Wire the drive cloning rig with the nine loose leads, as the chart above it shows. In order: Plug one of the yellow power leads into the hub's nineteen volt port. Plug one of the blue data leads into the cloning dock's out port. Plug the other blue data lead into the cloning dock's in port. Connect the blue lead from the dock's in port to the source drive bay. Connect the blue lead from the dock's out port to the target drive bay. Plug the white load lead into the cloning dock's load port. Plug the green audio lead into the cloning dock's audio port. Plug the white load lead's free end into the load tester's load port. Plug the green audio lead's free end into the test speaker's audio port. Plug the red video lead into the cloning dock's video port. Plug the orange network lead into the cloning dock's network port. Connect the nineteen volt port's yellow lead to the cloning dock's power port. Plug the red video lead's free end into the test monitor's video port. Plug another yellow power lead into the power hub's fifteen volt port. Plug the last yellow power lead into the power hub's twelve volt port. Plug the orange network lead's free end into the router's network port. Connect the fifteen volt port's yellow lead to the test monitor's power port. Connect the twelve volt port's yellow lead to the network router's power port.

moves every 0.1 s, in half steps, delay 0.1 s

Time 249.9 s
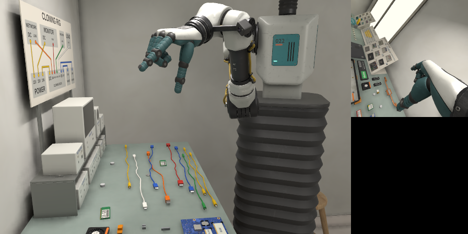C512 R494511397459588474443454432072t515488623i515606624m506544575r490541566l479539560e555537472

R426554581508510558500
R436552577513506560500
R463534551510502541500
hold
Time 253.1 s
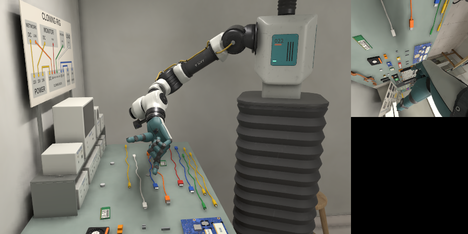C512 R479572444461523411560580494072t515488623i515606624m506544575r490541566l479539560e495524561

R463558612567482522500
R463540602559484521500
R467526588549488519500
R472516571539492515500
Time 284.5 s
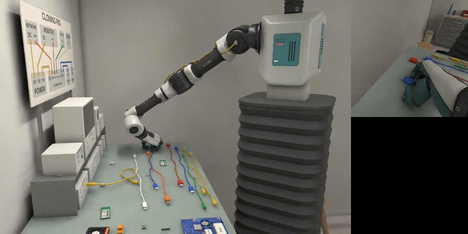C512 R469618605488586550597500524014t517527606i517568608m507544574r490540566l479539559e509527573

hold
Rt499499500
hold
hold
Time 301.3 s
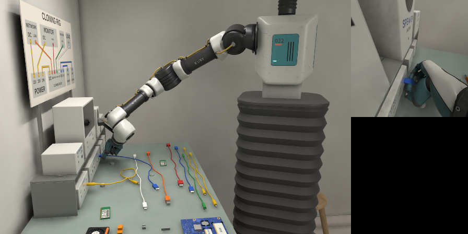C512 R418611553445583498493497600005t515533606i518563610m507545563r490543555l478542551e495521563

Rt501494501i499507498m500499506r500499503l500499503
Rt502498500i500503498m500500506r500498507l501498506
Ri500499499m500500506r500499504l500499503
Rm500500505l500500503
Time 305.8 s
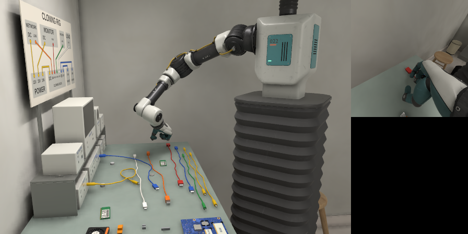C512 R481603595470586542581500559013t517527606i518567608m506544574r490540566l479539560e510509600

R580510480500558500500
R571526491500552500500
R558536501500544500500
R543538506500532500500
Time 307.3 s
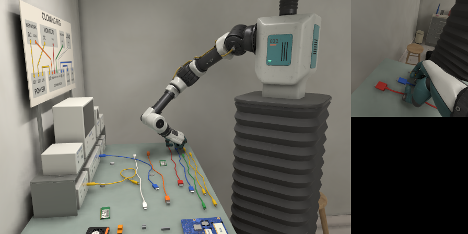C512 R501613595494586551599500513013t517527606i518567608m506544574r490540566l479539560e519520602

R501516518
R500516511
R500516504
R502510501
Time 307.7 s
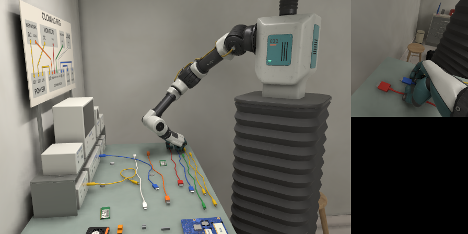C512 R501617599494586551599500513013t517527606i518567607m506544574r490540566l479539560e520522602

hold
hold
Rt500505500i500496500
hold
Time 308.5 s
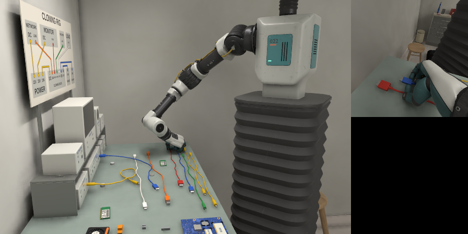C512 R501618599493586551599500513008t518530607i518561608m506544574r490540566l479539560e521524602

Rt499498500i501495500
Rt499500499i500499499
Rt500504498i501496498m500500499r500500499l500500499
Rt500509497i501493496m500500497r500500497l501500497
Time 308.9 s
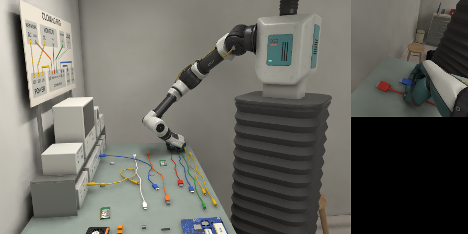C512 R502618599494586551599500513006t518530606i518559608m506544574r490540566l479539560e521524602

Rt501510496i502491495
Ri502490495m500500497r500500497l501500497
Rt501509496m500500497r500500497l501500497
Rt500509496m500500497
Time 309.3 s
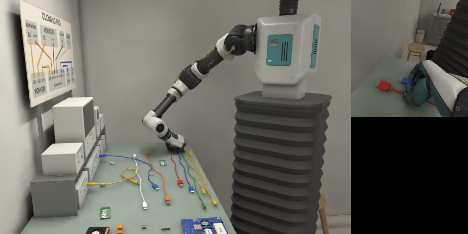C512 R501618599494586551599500513004t519532606i519559608m506544571r490540563l479539556e521524602

Rm500500497r500500497l500500498
hold
R500492500t500514493i502486492m500500497r500501497l500500498
R500480500t501515492i503484491m500500497l500501498
R496470494500496500500t501514493i503485492m500500497r500501498
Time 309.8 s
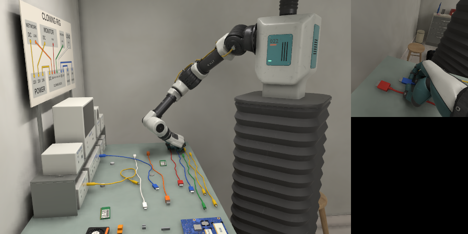C512 R501618599494586551599500513004t518532607i519559608m506544567r490540559l479539554e521524602

R488464486500490500500t500509495i502489494m500501497r500501498l500501498
R474458474500478500500t500507496i502491495
R458450460500466500500r500501499l500501499
R446446448501456498500r499502499
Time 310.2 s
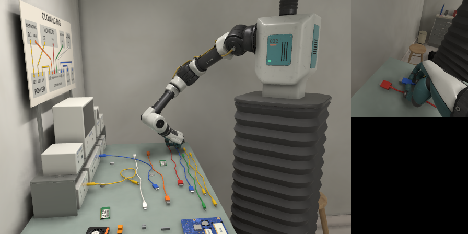C512 R499612597490586550598500520004t518532607i518559609m506545563r490541556l478541551e518518602

R436446440503448499500
R433454439502446501500
R434466437502444501500t500508496
R433478439500444500500t500510495i502489494
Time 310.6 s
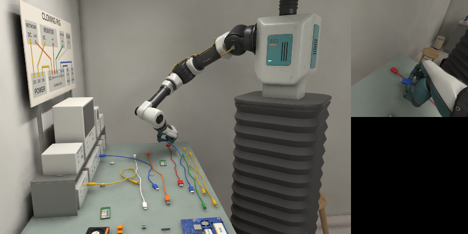C512 R487602586475586545587499550004t518532607i518559609m506545563r490543556l478541551e513517599

R434486441501444498500t500511494i502488493
R435492463503444499500t501513493i503486492
R440498498502446501500t501514492i503485491
R453504543502454501500t502516491i504484489
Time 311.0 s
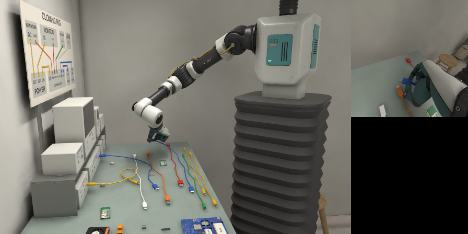C512 R473600575461586533562498578004t518532607i518559609m506545563r490543556l478542551e513522594

R474508585502470501500
R494510611500484500500
R501510620500492500500t501516491i504484490
R503508615500494500500
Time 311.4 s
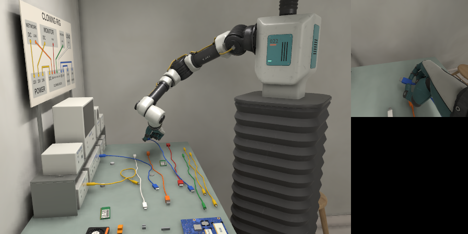C512 R466602589454586524543498590004t519532607i518559609m506545563r490543556l478542551e510509600

R504506608500496500500
R504504587501496498500
R503502564
R502500540
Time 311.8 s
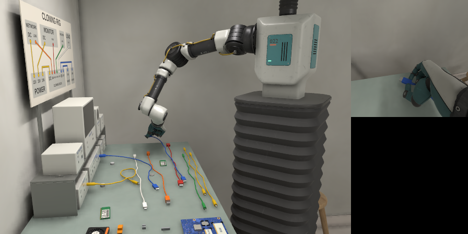C512 R466604610453586522539498592004t519532607i518559609m506545563r490543556l478542551e504495599

R503496519500500500500t500512494i503488493
Rt499507496i502492496
hold
hold
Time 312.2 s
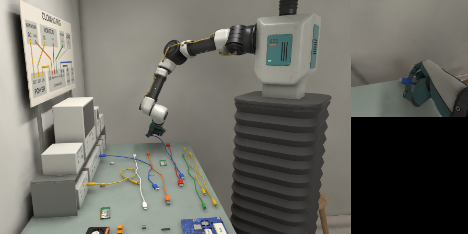C512 R466605615453586521538498592004t518533607i520559609m506545563r490543556l478542551e503493598

R501494498 B500500501
B500500510
B501500524
B501500541
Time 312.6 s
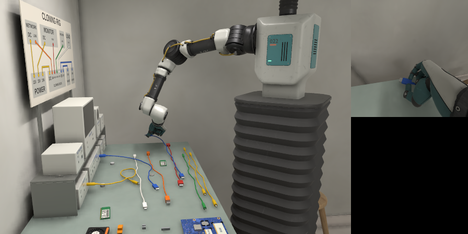C512 R466605614453586521538498593004t518533607i519559609m506545563r490543556l478542551e503493597

B501500554
B501500565
B502500569
B502500571
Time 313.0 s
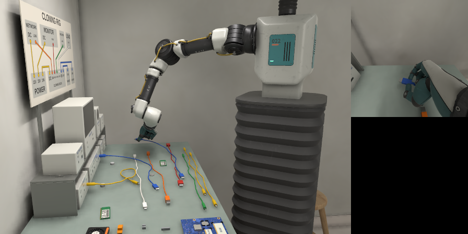C512 R453605592450586514524498597004t518533607i519559609m506545563r490543556l478542551e493493580

B502500569
B501500562
Rt502507497i501491495 B501500552
B501500537
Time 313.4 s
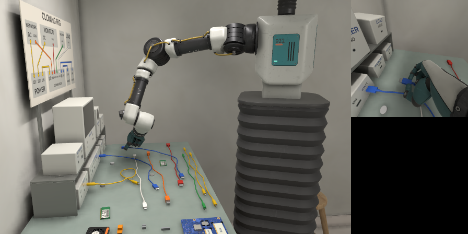C512 R442605560449586504504498600004t518533607i519559609m506545563r490543556l478542551e483493556

B501500520
hold
hold
hold
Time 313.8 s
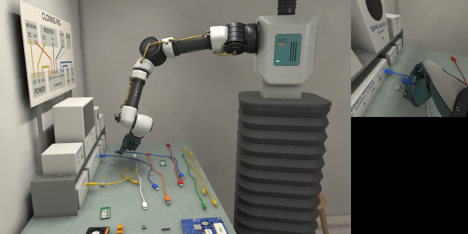C512 R440605547449586501497498600004t519532607i519559609m506545563r490543556l478542551e481493547

R490500498 B500500500
R477504497
R466510494
R461514494
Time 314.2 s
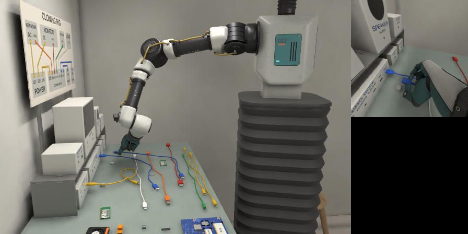C512 R438605547449586500497498600004t519532607i519559609m506545563r490543556l478542551e482496550

R459516493
R459516493t500509495i501490494
R464514493t501510494i502489493
R472510494t501512494i503487493
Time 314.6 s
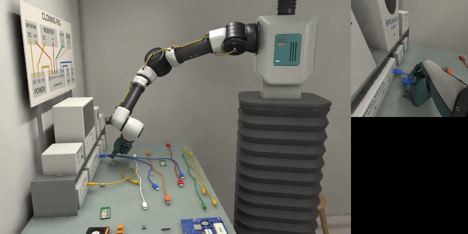C512 R430609546449586501497498600004t519532607i518559609m506545563r490543556l478542551e486505554

R486504496t501514493i503486492
Rt501512494
R501496498t501507497i498491495
Rt500508496
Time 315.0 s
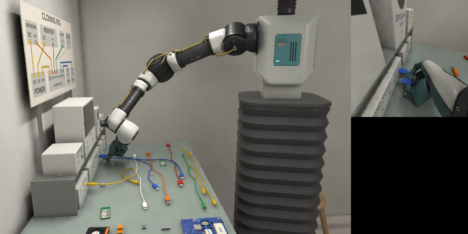C512 R426611546449586500497498600004t518532607i519559609m506545563r490543556l478542551e487510554

hold
hold
hold
R501496498502498501500
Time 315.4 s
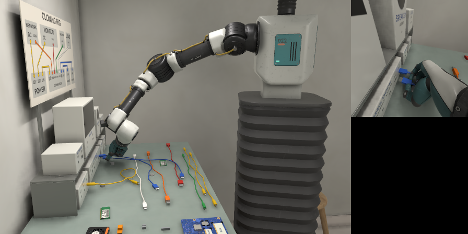C512 R426611546449586500497498600004t518532607i518559609m506545563r490543556l478542551e487510554

R498496495502496501500
R494494493500494500500
R492494492500492500500
R494494493
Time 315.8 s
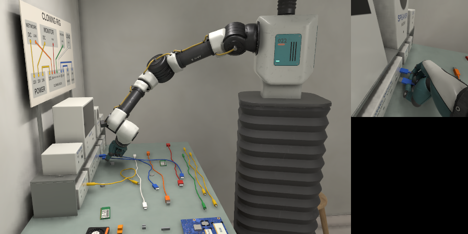C512 R425611545448586499495497600004t518532607i518559609m506545563r490543556l478542551e487511554

R494496493502496501500
R495496496
R496496498500498500500
R498498499
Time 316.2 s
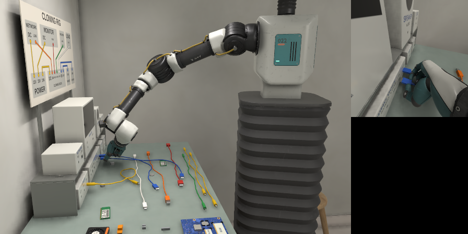C512 R423611544448586499492497600004t518532607i518559609m506545563r490543556l478542551e487511554

R500500500
hold
R500500500
hold
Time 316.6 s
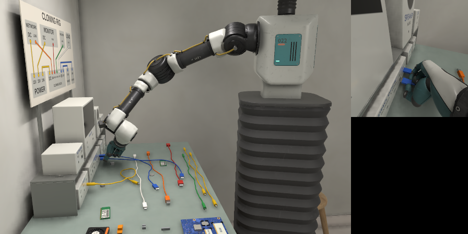C512 R423612545449586498491497600004t518532607i518559609m506545563r490543556l478542551e488512554

R499494497
R497492497t500510495i502489494
R495492496t500511494i502488493
R494494498t501513493i503486492
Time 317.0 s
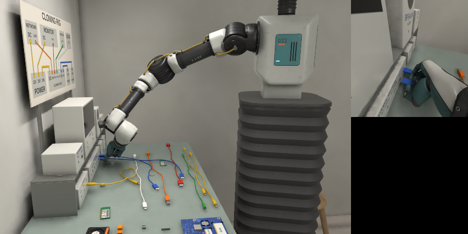C512 R423612545449586498491497600004t518532607i518559609m506545563r490543556l478542551e488512554

Rt502514492i503485491
Rt502516491i503483489
Ri504483489
Rt502517491
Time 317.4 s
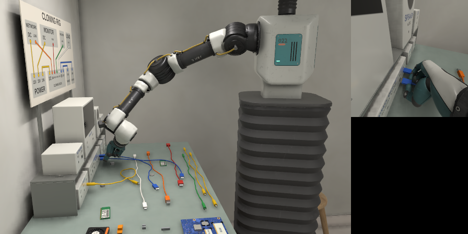C512 R423611545449586498492497600004t518532607i519559609m506545563r490543556l478542551e488512554

hold
R499496497
hold
R502496496
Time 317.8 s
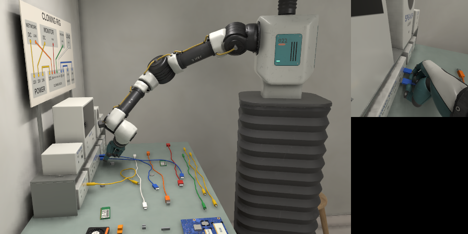C512 R422611545448586498492497600004t517532607i518559609m506545563r490543556l478542551e488512554

R503496497
R507496499
R509496499t502515492i503484491
R510496498t501510495i502489494
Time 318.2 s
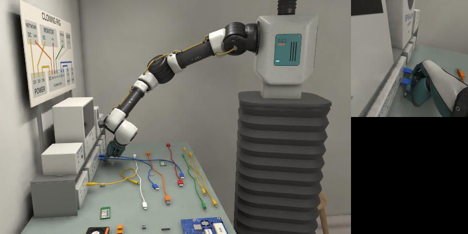C512 R423611545448586498491497600004t518532607i518559609m506545563r490543556l478542551e488512554

R510494498t502508496i502491495
R507494499t501508496
hold
hold
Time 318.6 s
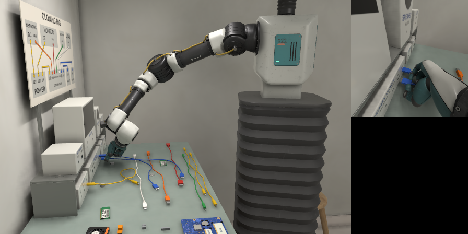C512 R424611545448586498491497600004t518532607i519558609m506545563r490543556l478542551e487511554

hold
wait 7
R501496498500502500500
R500494500500508500500
R498492499500510500500
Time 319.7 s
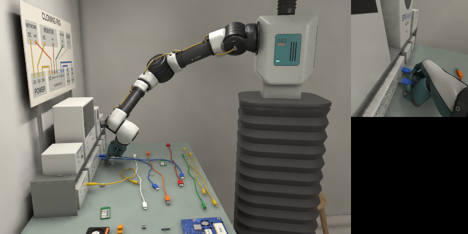C512 R424611545449586498491497600004t518532607i519558609m506545563r490543556l478542551e487511554

R498492499500508500500
R496494498500506500500
R496496500
R498498499
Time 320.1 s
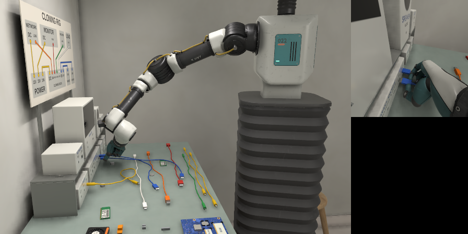C512 R423611545449586501497497600004t518532607i519558609m506545563r490543556l478542551e488512553

R500500500
R500500500
R500502500
Rt502509496i501490494
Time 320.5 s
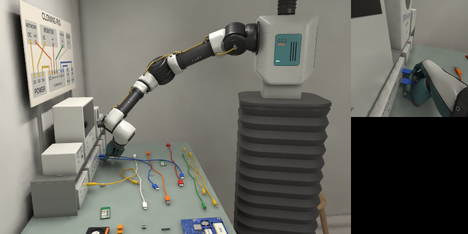C512 R423611545449586501498497600004t518532607i519558609m506545563r490543556l478542551e488513553

R500500500t502511495i501489493
R500496500t503512494i502487492
R501494498t503514493i503486492
R497492497t502516492i503485491
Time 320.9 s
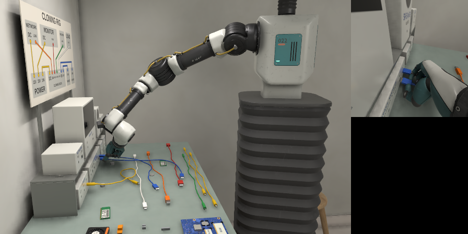C512 R422612545449586501498497600004t518532607i518558609m506545563r490543556l478542551e488514553

R494492498t502517490i503484489
hold
R496494498
hold
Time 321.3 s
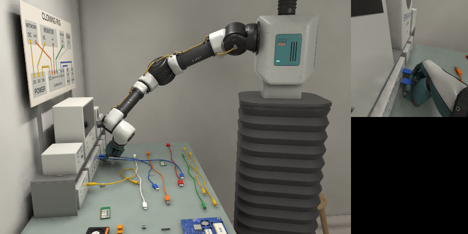C512 R422612545449586501498497600004t518532607i518558609m506545563r490543556l478542551e488514553

hold
R494494498
R492494499
hold
hold
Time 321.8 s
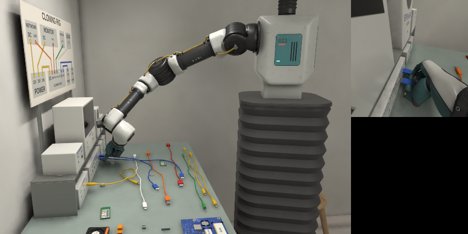C512 R422612545449586501498497600004t518532607i518558609m506545563r490543556l478542551e488514553

hold
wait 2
Rt503522487i505479485
R492494499500502504500t504526484i506476482
R492494499501504507500t504526483i506476481
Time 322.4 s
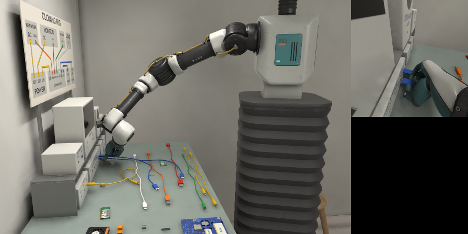C512 R422611545449586501498497600004t518533607i518558609m506545563r490543556l478542551e488514553

R490492498501506509500
R490492498501506507500
R488492497
R486492496
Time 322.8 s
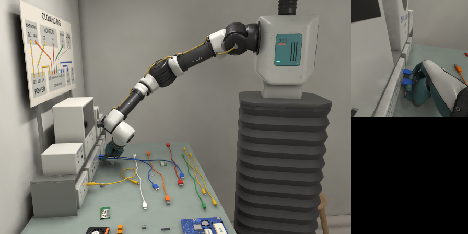C512 R421611545445583504502497600004t517533607i518558609m506545563r490543556l478542551e489516552

R484492497
R484494497504498502500
R483494495508498501500
R483494495510500502500
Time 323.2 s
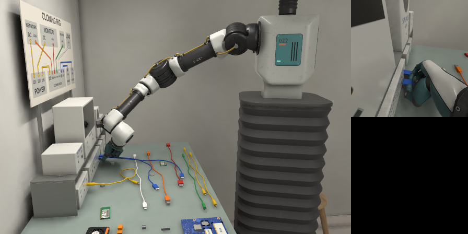C512 R421611545445583505503496600004t516533607i518559609m506545563r490543556l478542551e489517552

R481494494510500502500
R486494496508500501500
hold
R488492497t505525483i506474479
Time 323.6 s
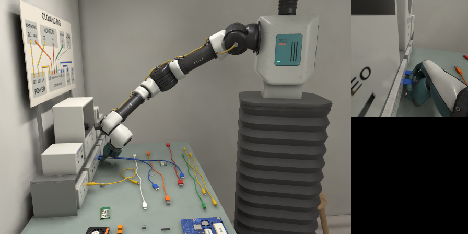C512 R420611545445583510503490599003t516534606i518559610m506545563r490543556l478542551e490520550

hold
hold
R494492498
R501490498t504520489i504478486
R503490499t501507497i501492496
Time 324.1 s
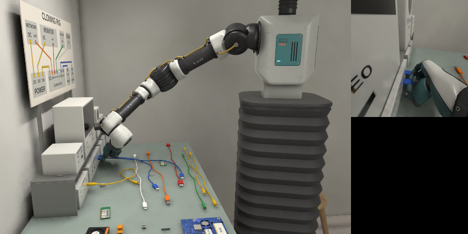C512 R420611545445583510503490599003t515534606i518560610m506545563r490543556l478542551e490520549

Rt500499500i500501500
R501492498t500496501i500503500
Rt500494501i500505500
Rt501493500i499508498m500499505r500498504l500499504
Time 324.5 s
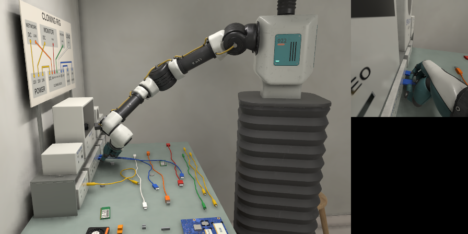C512 R420610545444582510503490599006t515532607i518561610m506545563r490543556l478542551e490519550

Rt502497499i499505498m500499506r500499504l500499503
Rt502500499i500502498m500500506r500498507l501498506
Ri500499499m500500506l501500503
Rm500500505r500500504l500500503
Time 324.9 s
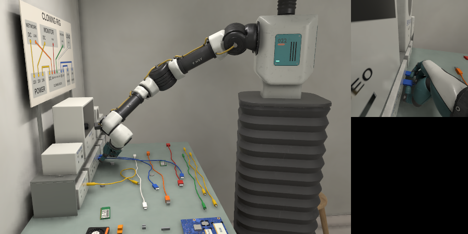C512 R419610545444582510503489599014t517527607i517567608m506544568r490541560l478540555e490519550

Rt500501500m500500504r500500502l500500502
Rm500500502r500500502
hold
Rr500500501l501500501
R507490499
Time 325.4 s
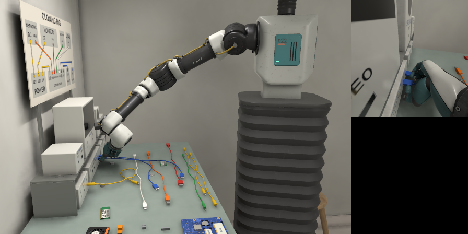C512 R420610545444582510503489599012t517528606i517567608m506544574r490541565l478540559e490519550

R515480500
R525474502l500499501
R534472502499500497500
R544472504497500497500
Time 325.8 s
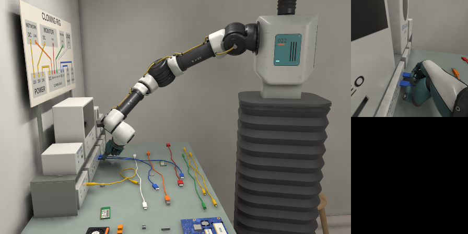C512 R423607545444582510502489599012t517528606i517567608m506544574r490541566l479539560e488515552

R557470505496500494500
R560472506496500494500
R550478504497502492500
R532484501
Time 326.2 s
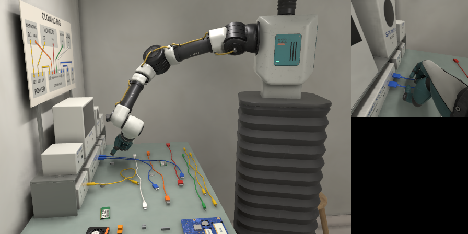C512 R433603547447584508502492600012t517528606i517567608m506544574r490541566l478539560e484502552

R516490498
hold
hold
R507498457483504499500
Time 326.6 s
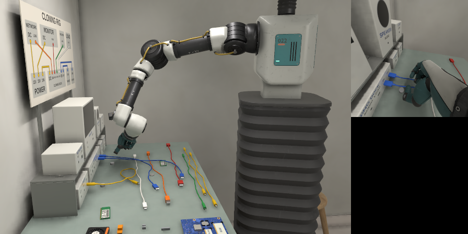C512 R436602547449585508503493600012t517528606i517567608m506544574r490541566l478539560e482496549

R515502415468506499500
R519500384457508499500
R520498382457510499500
R522494383455512498500
